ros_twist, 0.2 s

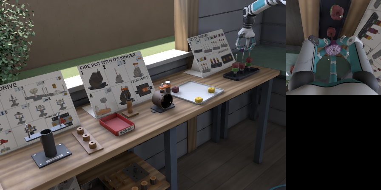R 586 -509 187, 10 -9 -99, 55 -82 13, 39, tips 0 -27 146, 26 -8 146, 16 23 146, -17 22 146, -27 -9 146. Base. Camera 47 1325 665, 57 -72 -40, -80 -59 -7

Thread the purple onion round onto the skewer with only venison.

twist: {linear: {x: 0.001, y: 0.000, z: -0.041}, angular: {x: 0.00, y: 0.00, z: 0.00}}
gripper: {position: 0.024}
thumb: {thumb_x: 0.000, thumb_y: 0.000, thumb_z: 0.000}
index: {index_x: 0.000, index_y: 0.000, index_z: 0.000}
middle: {middle_x: 0.000, middle_y: 0.000, middle_z: 0.000}
ring: {ring_x: 0.000, ring_y: 0.000, ring_z: 0.000}
little: {little_x: 0.000, little_y: 0.000, little_z: 0.000}
cmd_vel: {linear: {x: 0.000, y: 0.000}, angular: {z: 0.00}}
